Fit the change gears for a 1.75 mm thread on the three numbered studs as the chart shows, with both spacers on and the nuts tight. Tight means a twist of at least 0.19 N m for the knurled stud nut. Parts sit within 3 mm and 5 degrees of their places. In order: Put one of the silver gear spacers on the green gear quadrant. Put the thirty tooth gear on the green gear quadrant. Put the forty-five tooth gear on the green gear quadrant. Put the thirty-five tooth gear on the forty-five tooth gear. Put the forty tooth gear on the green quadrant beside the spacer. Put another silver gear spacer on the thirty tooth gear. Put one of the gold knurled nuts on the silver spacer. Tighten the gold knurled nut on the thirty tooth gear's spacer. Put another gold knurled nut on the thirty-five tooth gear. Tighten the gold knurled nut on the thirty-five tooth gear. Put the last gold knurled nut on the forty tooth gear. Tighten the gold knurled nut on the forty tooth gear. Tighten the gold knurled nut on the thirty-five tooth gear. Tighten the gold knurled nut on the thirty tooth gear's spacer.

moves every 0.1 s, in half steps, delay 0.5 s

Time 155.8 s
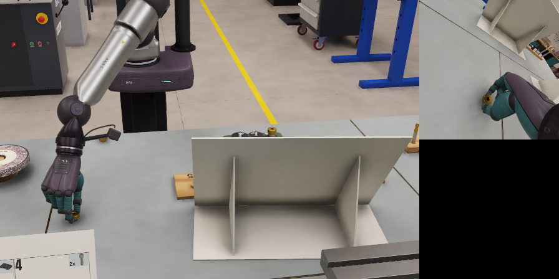C527 R423672485501600500486500401009t515530624i515564625m506544566r491540559l479540553e463569572

R534426538468498504500r500502499e525432557
R548436548468496504500e573460558
R567448563468494504500e619488562
R587458574466490504500
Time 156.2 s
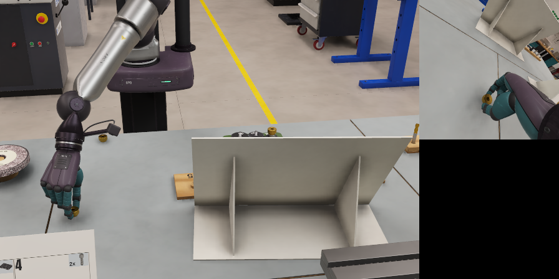C527 R423666485500600496486496401009t515530624i515564625m506545563r490541557l479541551e463563576

R600470585474488505500
R606480589482486503500
R608490589492484502500
R610496589498482500500e564482585
